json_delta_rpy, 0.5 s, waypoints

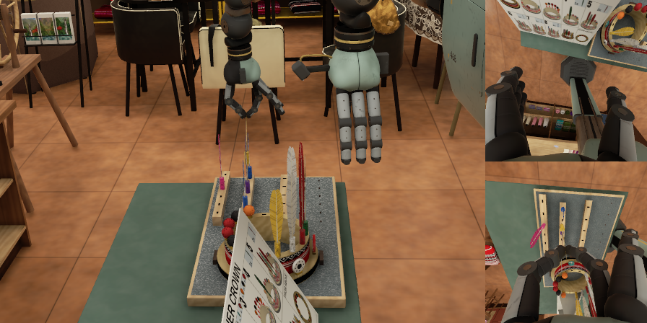R 537 -408 1047, -5 1 -100, -100 -1 5, 0, tips 0 -9 144, 23 89 140, 0 5 146, -23 88 140. L 387 214 1258, 0 0 -100, 0 -100 0, 126, tips 0 76 145, 23 -74 147, 0 -74 147, -23 -74 147. Base. Camera 589 1218 1727, -2 -89 -45, -100 5 -5

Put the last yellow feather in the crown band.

{"right": {"position": {"x": -38.2, "y": 32.0, "z": 46.4}, "rotation": {"roll": -0.3, "pitch": 0.8, "yaw": 17.2}, "thumb": {"thumb_x": 0.0, "thumb_y": 22.7, "thumb_z": -13.4}, "index": {"index_x": 0.0, "index_y": 0.1, "index_z": -0.1}, "middle": {"middle_x": 0.0, "middle_y": -35.6, "middle_z": -25.6}, "ring": {"ring_x": 0.0, "ring_y": -8.0, "ring_z": 4.5}}, "left": {"position": {"x": -0.2, "y": 0.8, "z": 0.0}, "rotation": {"roll": 0.0, "pitch": -0.1, "yaw": 0.0}}, "base": {"forward": -0.3, "left": -0.3, "turn_left": 0.0}}
